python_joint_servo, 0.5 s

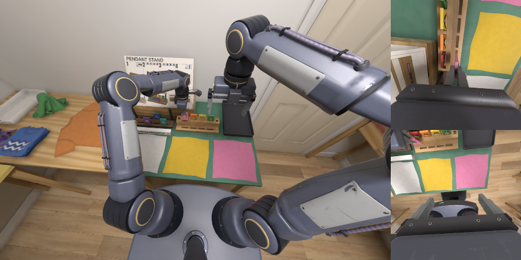R joints -30 14 9 86 -18 93 40, 370 -75 421, 0 0 -100, 0 -100 0, 110. L joints -7 49 8 72 -28 67 -64, 574 122 176, 0 0 -100, -100 0 0, 7. Torso joints 556. Base. Head 5 55. Camera 45 7 759, 57 5 -82, 9 -100 0
right.servo_j([-0.531, 0.240, 0.152, 1.506, -0.307, 1.623, 0.701])
right.gripper.move(0.110)
left.servo_j([-0.126, 0.862, 0.140, 1.253, -0.488, 1.161, -1.118])
left.gripper.move(0.007)
torso.move(0.556)
base.move(0.000, 0.000, 0.000)
head.move(0.089, 0.959)

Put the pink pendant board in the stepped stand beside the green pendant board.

left.servo_j([-0.320, 1.026, 0.151, 1.093, -0.476, 1.215, -0.949])
left.gripper.move(0.005)
head.move(0.089, 0.958)
